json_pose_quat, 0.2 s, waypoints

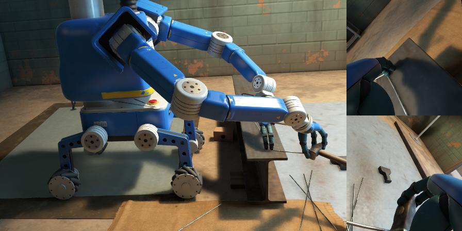R 686 -262 209, 12 6 -99, 70 70 13, 53, tips 10 18 124, 26 78 125, -2 92 126. L 546 -144 193, 2 -2 -100, -2 100 -2, 96, tips 13 37 105, 22 -130 107, 4 -131 107. Base. Camera 379 -1467 784, -12 94 -33, 99 10 -8
{"right": {"position": [0.686, -0.262, 0.209], "rotation": [0.044, 0.384, 0.921, 0.053], "gripper": 0.053, "thumb": [0.010, 0.018, 0.124], "index": [0.026, 0.078, 0.125], "middle": [-0.002, 0.092, 0.126]}, "left": {"position": [0.546, -0.144, 0.193], "rotation": [0.012, -0.010, 1.000, -0.011], "gripper": 0.096, "thumb": [0.013, 0.037, 0.105], "index": [0.022, -0.130, 0.107], "middle": [0.004, -0.131, 0.107]}, "base": [0.000, 0.000, 0.000]}

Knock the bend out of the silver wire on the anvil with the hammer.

{"right": {"position": [0.682, -0.266, 0.204], "rotation": [0.041, 0.383, 0.922, 0.050], "gripper": 0.032, "thumb": [0.018, 0.055, 0.111], "index": [0.021, 0.051, 0.118], "middle": [0.004, 0.066, 0.121]}, "left": {"position": [0.543, -0.135, 0.167], "rotation": [0.001, -0.015, 0.999, 0.030], "thumb": [0.015, 0.029, 0.111], "middle": [0.001, -0.104, 0.119]}, "base": [0.000, -0.001, 0.001]}
